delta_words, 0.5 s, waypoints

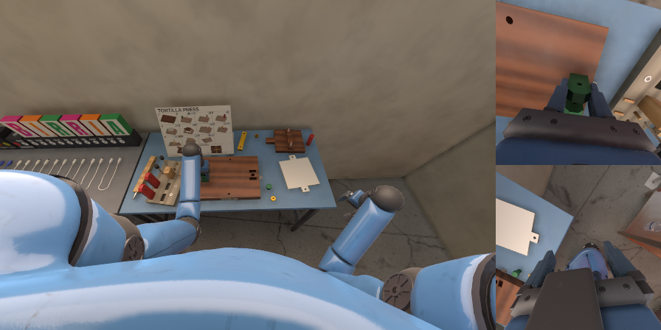R 431 670 218, 15 97 19, 66 5 -75, 94. L -239 782 427, -1 100 0, -100 -1 -3, 39. Base. Camera 870, 0 84 54, 100 0 0

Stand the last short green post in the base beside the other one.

R away 1 tipaway 0 L down 16 near 1 close 10 B500500500
